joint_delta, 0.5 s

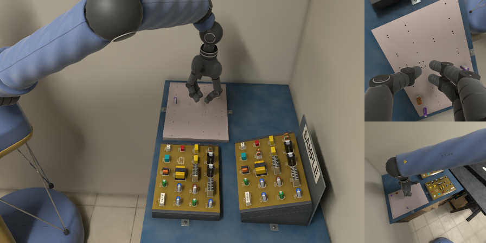R joints -22 129 9 105 -63 33 18, 642 -604 90, -4 4 -100, -25 97 5, 13, tips 0 -18 177, 15 17 178, -15 17 178. Torso joints 548. Base. Camera -195 -1270 928, 55 50 -67, 68 -73 0

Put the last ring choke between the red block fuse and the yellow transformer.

R367575571379543540518501t500500500i500500500m500500501 B500500500
